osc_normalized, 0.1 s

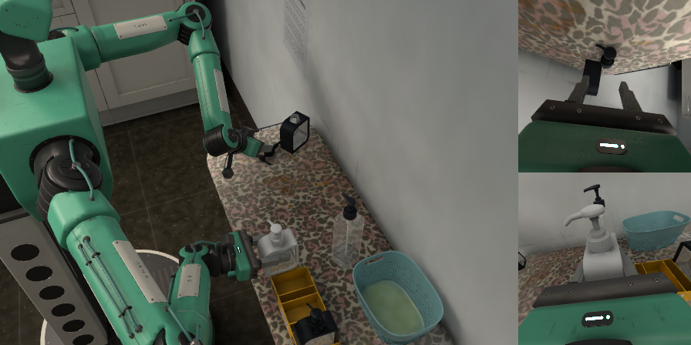R 471 -335 866, 98 -3 -17, -4 -100 -1, 50. L 563 77 816, 64 41 -65, -54 84 0, 58. Base. Camera 235 -1018 1882, 19 67 -72, 94 -34 -6

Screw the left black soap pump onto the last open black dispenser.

[0.001, -0.021, -0.002, -0.009, 0.004, 0.000, 0.28, 0.004, 0.006, -0.015, 0.000, 0.000, 0.000, -0.06, 0.000, 0.000, 0.000]
